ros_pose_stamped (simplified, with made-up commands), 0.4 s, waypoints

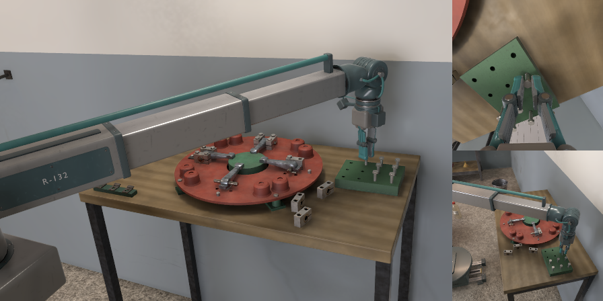R 860 -560 884, 0 0 -100, 87 -50 0, 12. Camera -374 -805 1468, 80 44 -41, 44 -89 -9
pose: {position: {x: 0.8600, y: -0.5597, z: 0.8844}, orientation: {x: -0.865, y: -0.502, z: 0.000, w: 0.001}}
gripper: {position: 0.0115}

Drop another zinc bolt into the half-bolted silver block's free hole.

pose: {position: {x: 0.8487, y: -0.5378, z: 0.9454}, orientation: {x: -0.849, y: -0.528, z: -0.001, w: 0.000}}
gripper: {position: 0.0000}
